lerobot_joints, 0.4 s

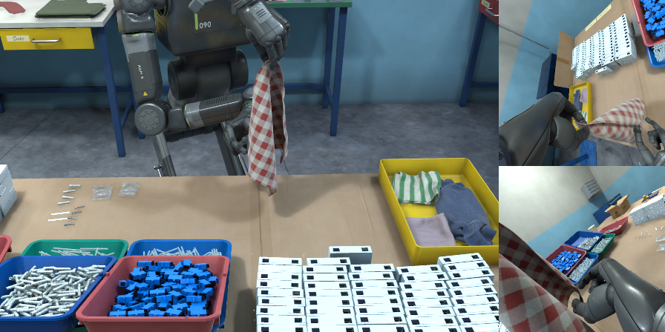R joints 21 5 -56 99 114 102 -26, 483 -95 159, 97 -5 -24, -3 -100 7, 10, tips 15 29 123, 16 65 124, 6 43 73, -10 40 65, -21 39 59. L joints 116 -10 -97 59 83 -103 68, 509 -57 379, -20 31 -93, -97 -21 13, 0, tips 15 -40 123, 16 -54 124, 7 -45 63, -10 -43 56, -22 -42 51. Torso joints 298. Base. Camera 1482 -571 808, -76 36 -53, 43 90 -1
{"right_j1.pos": 21.0, "right_j2.pos": 4.7, "right_j3.pos": -56.1, "right_j4.pos": 99.3, "right_j5.pos": 114.4, "right_j6.pos": 101.5, "right_j7.pos": -26.0, "right_grip.pos": 10, "right_thumb_x.pos": 15.5, "right_thumb_y.pos": 29.0, "right_thumb_z.pos": 123.3, "right_index_x.pos": 15.7, "right_index_y.pos": 64.6, "right_index_z.pos": 124.3, "right_middle_x.pos": 6.4, "right_middle_y.pos": 43.4, "right_middle_z.pos": 73.3, "right_ring_x.pos": -9.9, "right_ring_y.pos": 40.3, "right_ring_z.pos": 65.0, "right_little_x.pos": -21.5, "right_little_y.pos": 39.4, "right_little_z.pos": 58.7, "left_j1.pos": 116.4, "left_j2.pos": -9.8, "left_j3.pos": -97.2, "left_j4.pos": 59.2, "left_j5.pos": 82.9, "left_j6.pos": -103.3, "left_j7.pos": 67.5, "left_grip.pos": 0, "left_thumb_x.pos": 15.5, "left_thumb_y.pos": -40.1, "left_thumb_z.pos": 123.0, "left_index_x.pos": 16.4, "left_index_y.pos": -54.3, "left_index_z.pos": 124.0, "left_middle_x.pos": 6.6, "left_middle_y.pos": -45.3, "left_middle_z.pos": 63.1, "left_ring_x.pos": -10.4, "left_ring_y.pos": -42.6, "left_ring_z.pos": 56.1, "left_little_x.pos": -21.9, "left_little_y.pos": -42.0, "left_little_z.pos": 50.7, "t1.pos": 298.2, "forward.pos": 0.0, "left.pos": 0.0, "turn_left.pos": 0.0}

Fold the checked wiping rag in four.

{"right_j1.pos": 21.0, "right_j2.pos": 4.7, "right_j3.pos": -56.1, "right_j4.pos": 99.4, "right_j5.pos": 114.4, "right_j6.pos": 101.5, "right_j7.pos": -26.0, "right_grip.pos": 3, "right_thumb_x.pos": 15.6, "right_thumb_y.pos": 33.0, "right_thumb_z.pos": 123.7, "right_index_x.pos": 15.9, "right_index_y.pos": 60.8, "right_index_z.pos": 124.8, "right_middle_x.pos": 5.9, "right_middle_y.pos": 43.5, "right_middle_z.pos": 74.6, "right_ring_x.pos": -9.9, "right_ring_y.pos": 40.3, "right_ring_z.pos": 65.7, "right_little_x.pos": -20.5, "right_little_y.pos": 39.3, "right_little_z.pos": 58.9, "left_j1.pos": 116.4, "left_j2.pos": -9.8, "left_j3.pos": -97.2, "left_j4.pos": 59.2, "left_j5.pos": 82.9, "left_j6.pos": -103.4, "left_j7.pos": 67.5, "left_grip.pos": 0, "left_thumb_x.pos": 15.8, "left_thumb_y.pos": -48.6, "left_thumb_z.pos": 120.0, "left_index_x.pos": 17.8, "left_index_y.pos": -46.0, "left_index_z.pos": 120.9, "left_middle_x.pos": 6.6, "left_middle_y.pos": -45.3, "left_middle_z.pos": 63.0, "left_ring_x.pos": -10.7, "left_ring_y.pos": -42.6, "left_ring_z.pos": 56.0, "left_little_x.pos": -21.5, "left_little_y.pos": -42.0, "left_little_z.pos": 50.6, "t1.pos": 298.2, "forward.pos": 0.0, "left.pos": 0.0, "turn_left.pos": 0.0}
